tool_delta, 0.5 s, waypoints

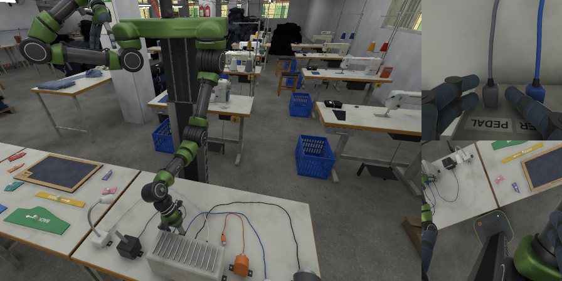R -477 118 942, -7 96 -27, -85 8 52, 126, tips 0 -75 146, 12 74 147, -12 74 147. L -176 777 449, -11 99 -1, 92 10 -39, 29, tips 0 24 146, 12 -23 147, -12 -22 146. Base. Camera 1646, -1 56 83, 100 2 0

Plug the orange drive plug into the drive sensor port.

R500500500 L501497499495493486498t500500500i500501500m500500500 B500500500
